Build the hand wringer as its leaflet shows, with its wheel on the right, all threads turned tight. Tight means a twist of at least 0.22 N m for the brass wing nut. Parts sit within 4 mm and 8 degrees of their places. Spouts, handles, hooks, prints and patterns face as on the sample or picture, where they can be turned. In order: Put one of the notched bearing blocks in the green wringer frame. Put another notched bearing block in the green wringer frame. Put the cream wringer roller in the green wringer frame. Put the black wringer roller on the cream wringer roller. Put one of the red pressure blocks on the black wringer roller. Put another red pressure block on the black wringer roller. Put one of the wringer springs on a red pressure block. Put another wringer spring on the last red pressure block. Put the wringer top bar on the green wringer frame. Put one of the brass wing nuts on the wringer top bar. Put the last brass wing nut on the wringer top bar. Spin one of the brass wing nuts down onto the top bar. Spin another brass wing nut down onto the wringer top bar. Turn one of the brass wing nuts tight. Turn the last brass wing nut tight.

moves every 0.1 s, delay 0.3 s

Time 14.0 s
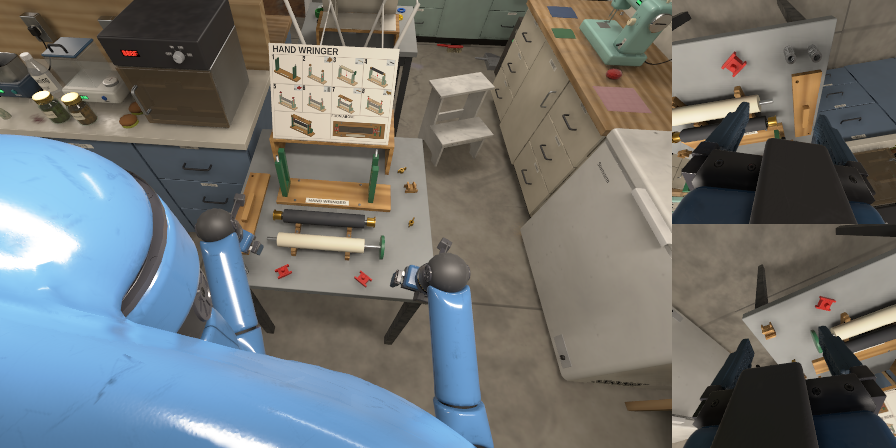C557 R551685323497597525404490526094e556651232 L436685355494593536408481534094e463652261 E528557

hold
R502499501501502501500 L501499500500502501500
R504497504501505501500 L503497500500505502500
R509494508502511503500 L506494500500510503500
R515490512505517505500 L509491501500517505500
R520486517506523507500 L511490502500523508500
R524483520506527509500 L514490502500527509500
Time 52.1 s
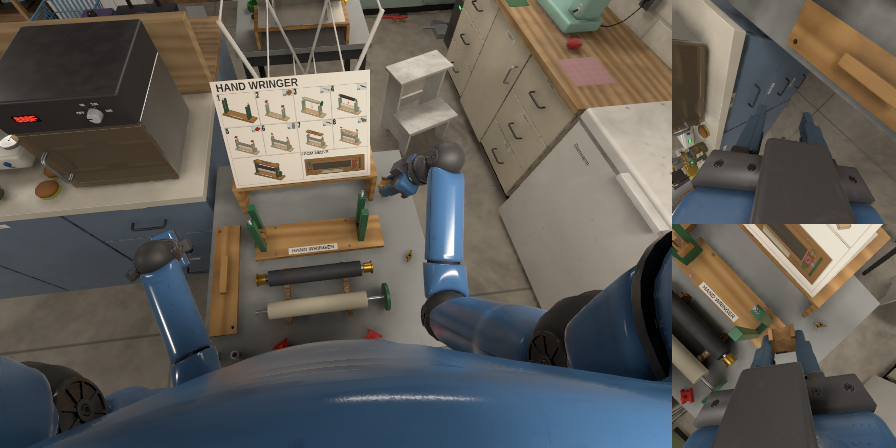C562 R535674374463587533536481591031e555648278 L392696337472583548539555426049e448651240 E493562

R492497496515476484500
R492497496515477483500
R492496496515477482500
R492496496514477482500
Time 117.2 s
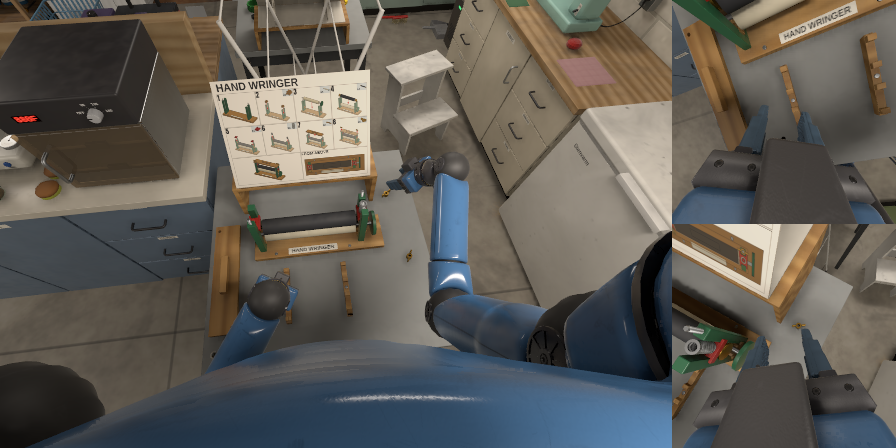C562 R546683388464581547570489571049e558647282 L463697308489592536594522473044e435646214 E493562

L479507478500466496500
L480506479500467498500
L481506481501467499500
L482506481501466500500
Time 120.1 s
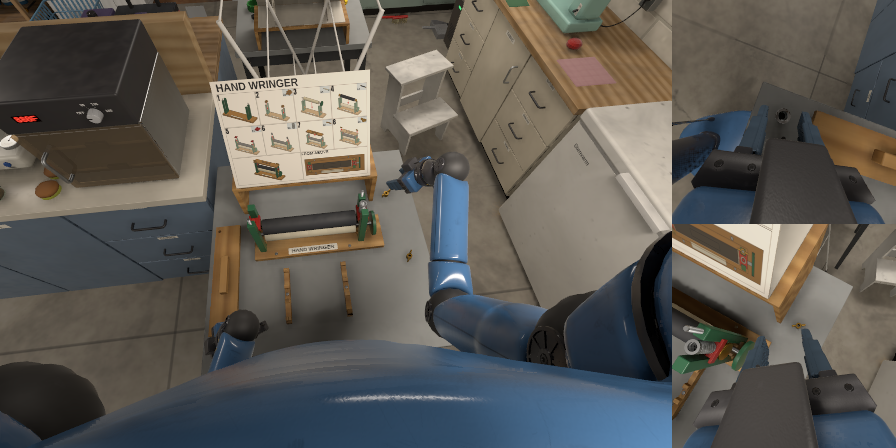C562 R546683388465581547570489571049e558647282 L420722269448584483470500595044e445644205 E493562

L500500500
hold
L500500500500500500474
hold
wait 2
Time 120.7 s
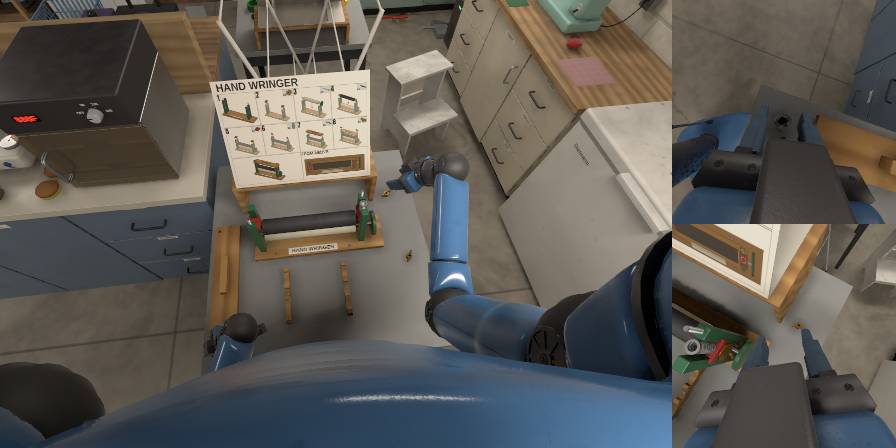C562 R546683388465581547570489571049e558647282 L418724269447583484470500595044e446644205 E493562

hold
hold
hold
hold
L500493500500500500496
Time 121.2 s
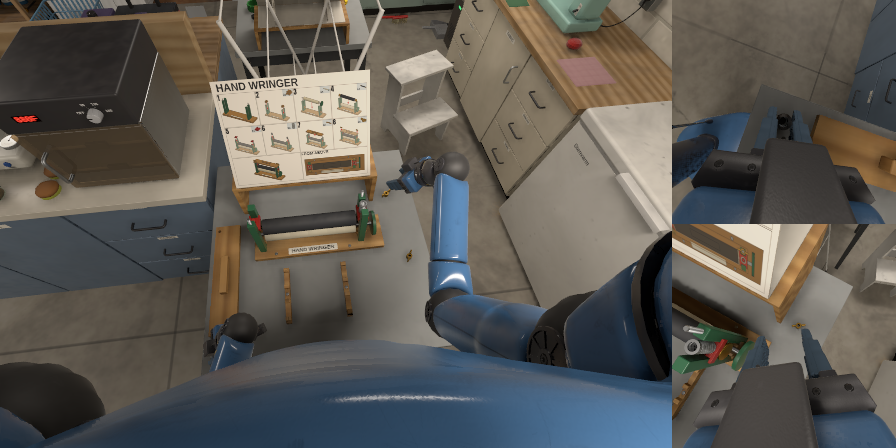C562 R546683388465581547570489571049e558647282 L418724269447583484470500595021e446644205 E493562

L500486501501501499500
L502478508502504497500
L505471518502510495500
L509470533504519492500
L512473545506525490500
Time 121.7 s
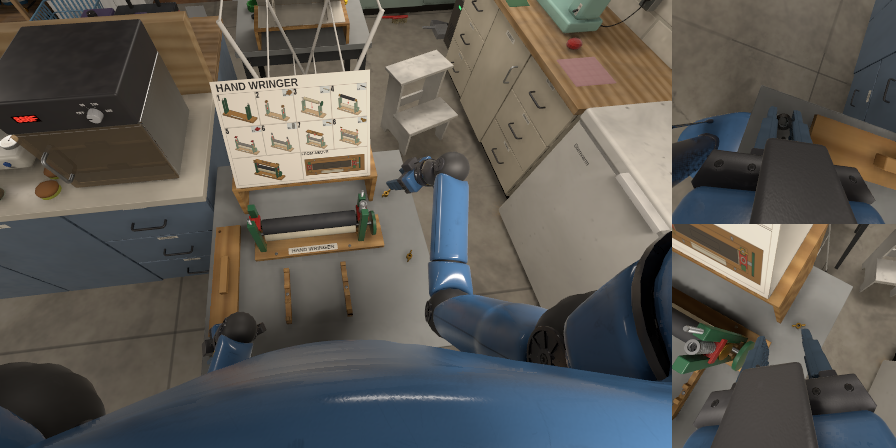C562 R546683388465581547570489571049e558647282 L418721269448584485471500596021e446643203 E493562

L513473549506526491500
L513470548505526494500
L512468547503525496500
L512467545502523497500
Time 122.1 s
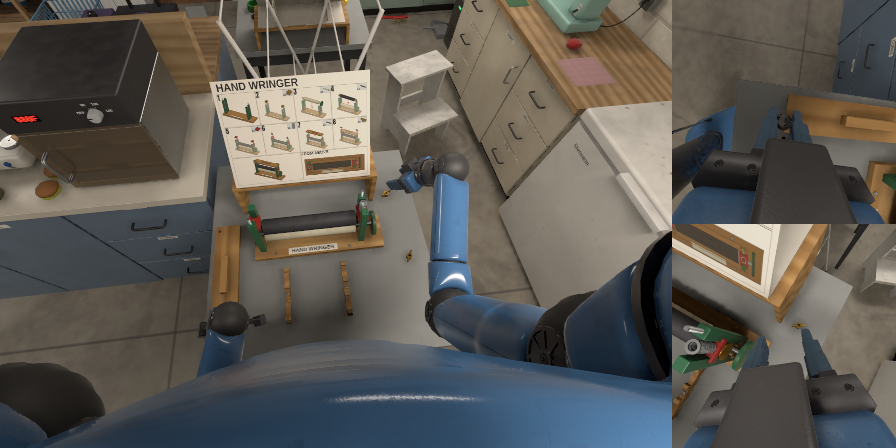C562 R546683388465581547570489571049e558647282 L422709283456590502496496600021e448643203 E493562

L512466544502522499500
L512466543502521500500
L512466542502521500500
L512465542502521501500
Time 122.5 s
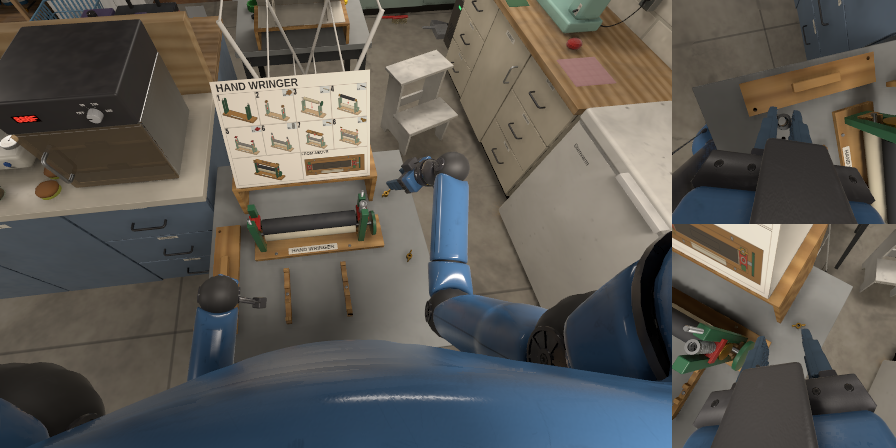C562 R546683388465581547570489571049e558647282 L427695303468592522533489594021e448646211 E493562

L512466543502521502500
L512466543503521502500
L512468544503522503500
L512471546504524505500
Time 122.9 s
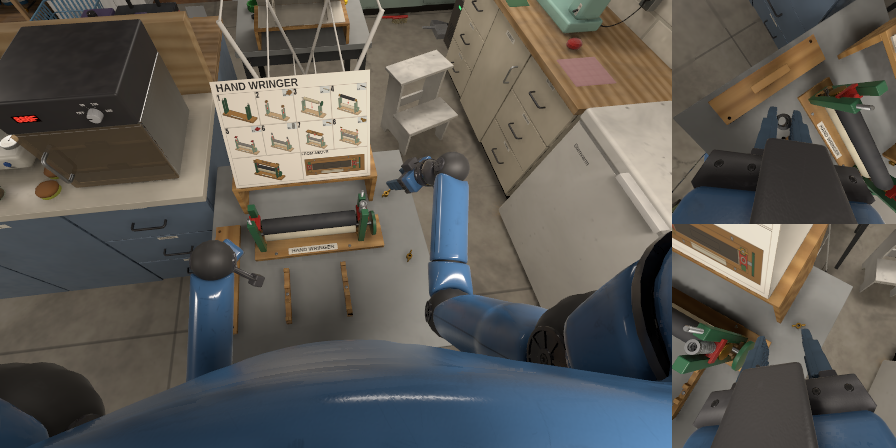C562 R546683388465581547570489571049e558647282 L433678325477591535565487575021e448650231 E493562

L512481546505527507500
L512494543505528508500
L508513531504525509500
L504528518503519508500
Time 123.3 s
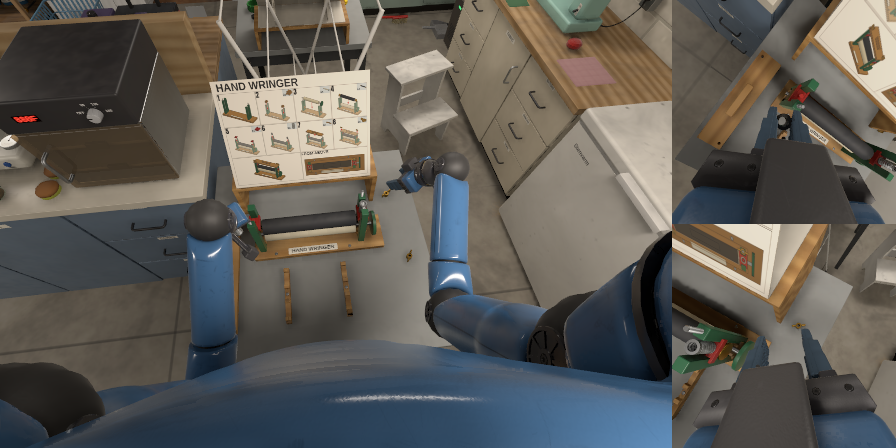C562 R546683388465581547570489571049e558647282 L438666342485588544585488552021e448651245 E493562

L501527508502511505500
L500518501501504502500
L500509499
hold
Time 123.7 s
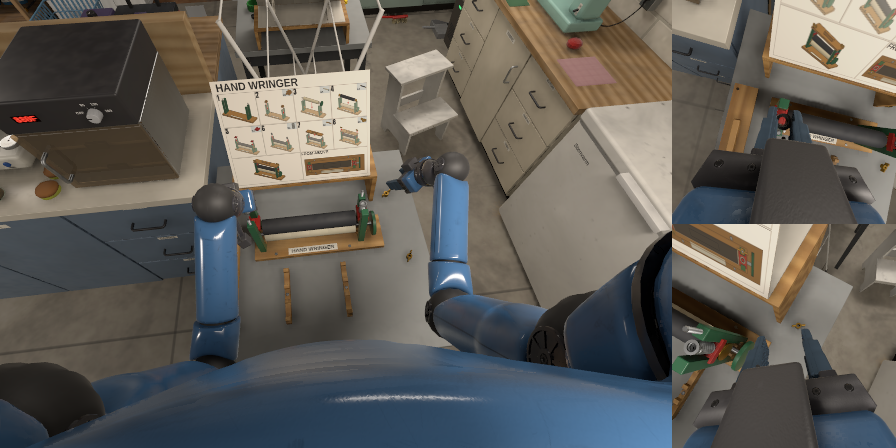C562 R546683388465581547570489571049e558647282 L441672357493584554599499515021e447650251 E493562

hold
hold
L500505499
L500509499
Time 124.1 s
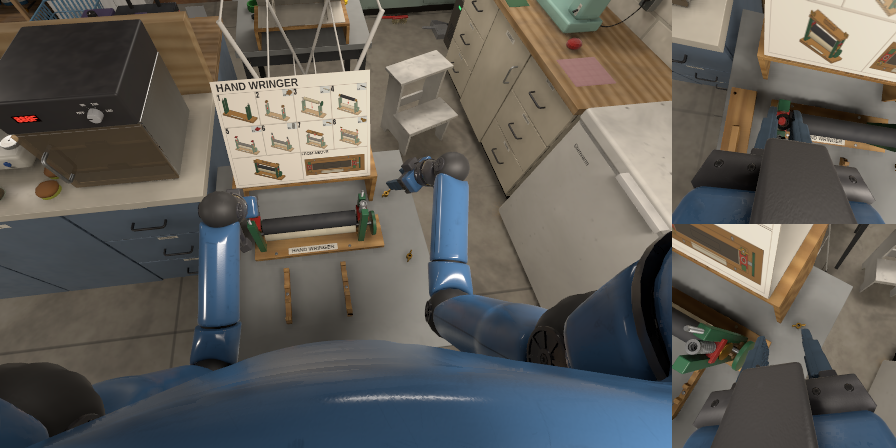C562 R546683388465581547570489571049e558647282 L441675358493584554599500513021e447650250 E493562

L501512499
L501513499
L501512500
L500510500
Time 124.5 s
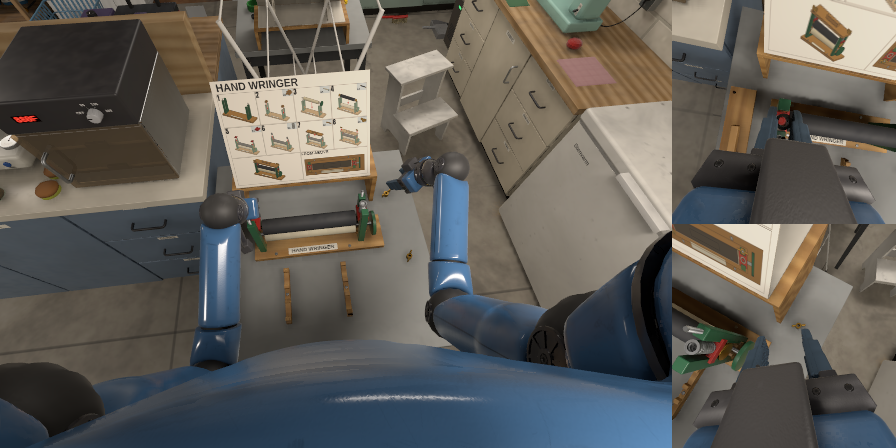C562 R546683388465581547570489571049e558647282 L441677358493584554599500513021e447650249 E493562

L500510500
L500509500
L500507500
L500506499
